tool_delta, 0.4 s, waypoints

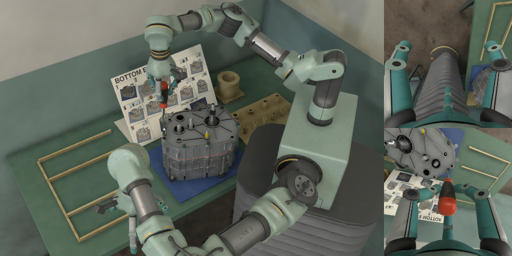R -93 922 1096, 0 100 0, -94 0 -34, 28, tips 0 -23 146, 19 11 147, -18 11 146. L -140 983 646, 0 100 1, -85 0 52, 142, tips 0 82 146, 71 -41 147, -71 -41 147. Base. Camera 1295, 0 70 71, 100 0 0

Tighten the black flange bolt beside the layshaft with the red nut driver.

R500500500500500509507t500497500i504502500m497502500 L500500500t500500500i500500500m500500500 B500500500
